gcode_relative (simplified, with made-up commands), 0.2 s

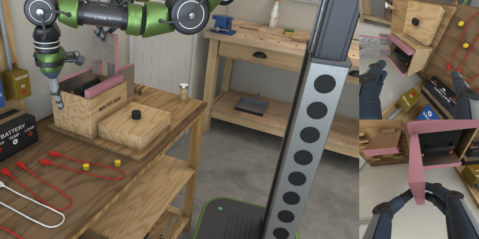R 650 100 329, 58 -8 -81, 16 99 2, 15, tips 0 -16 145, 12 16 146, -12 16 146. L 607 413 268, 10 -64 -76, -12 76 -64, 126, tips 0 75 145, 12 -74 147, -12 -74 147. Base. Camera 70 1191 642, 22 -86 -47, -96 -28 7

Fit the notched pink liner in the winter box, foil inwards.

T1 G91 G1 X0.9 Y-0.8 Z-9.7 A0.0 B0.0 C0.0 S0.3
